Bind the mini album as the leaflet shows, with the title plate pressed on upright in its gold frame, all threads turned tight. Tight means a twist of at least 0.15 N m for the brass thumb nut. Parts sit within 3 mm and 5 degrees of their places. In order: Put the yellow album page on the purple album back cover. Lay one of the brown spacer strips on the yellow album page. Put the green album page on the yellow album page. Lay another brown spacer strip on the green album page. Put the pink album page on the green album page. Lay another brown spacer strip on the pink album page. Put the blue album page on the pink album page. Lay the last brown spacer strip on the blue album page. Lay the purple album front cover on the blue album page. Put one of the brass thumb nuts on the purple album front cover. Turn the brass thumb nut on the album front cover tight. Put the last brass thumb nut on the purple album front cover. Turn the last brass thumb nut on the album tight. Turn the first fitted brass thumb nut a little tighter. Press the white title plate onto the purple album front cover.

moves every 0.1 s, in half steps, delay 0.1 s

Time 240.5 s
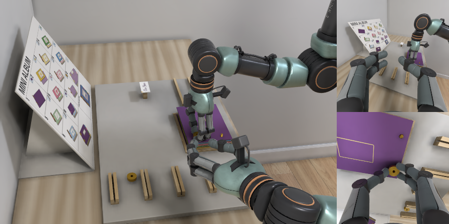C537 R526674463501600500531500405014t500484645i512515646m488515646e603629476 L522629395455520587589500546023t500521645i512480646m488481646e626629357

R503498501500612500500
R502498499500612500500t500510496
R502498499500610500500m500493498
R502498499500610500500i500493498
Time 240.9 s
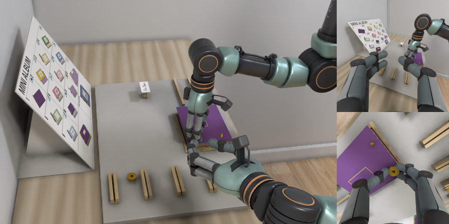C537 R526674463500600500449500414014t500484645i512515646m488515646e603629476 L522629395455520587589500546023t500521645i512480646m488481646e626629357

R502498499500612500500
R502498499500614500500t500509497
R502498499500614500500
R502498499500612500500
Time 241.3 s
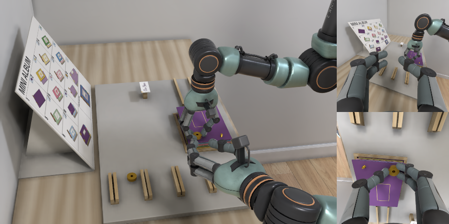C537 R527674463500600500402500481015t500483645i512515646m488515646e603629476 L522629395455520587589500546023t500521645i512480646m488481646e626629357

R502498499500610500500
R502498499500610500500t500509497i500494498m500494498
R502498499500612500500t500508497
R500498500500614500500
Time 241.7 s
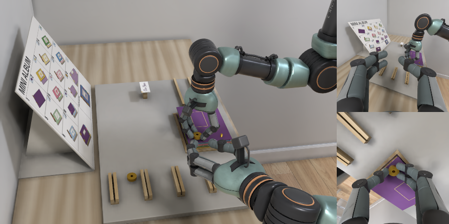C537 R527674462500600500420500560015t500483645i512515646m488515646e604629476 L522629395455520587589500546023t500521645i512480646m488481646e626629357

R500498500500612500500m500495498
R500498500500610500500i500495498
R500498500500612500500
R501498502500614500500
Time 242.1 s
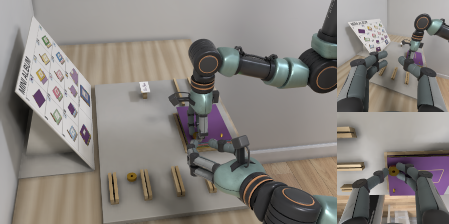C537 R526674462500600500491500600015t500483645i512515646m488516646e603629475 L522629395455520587589500546023t500521645i512480646m488481646e626629357

R501498502500612500500
R501498502500610500500
R501500502500612500500
R501500502500608500500
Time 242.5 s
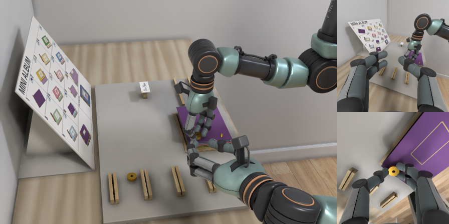C537 R526674462500600500568500573015t500483645i512515646m488516646e603629476 L522629395455520587589500546023t500521645i512480646m488481646e626629357

R501498502500580500500
R503498501500532500500
hold
hold
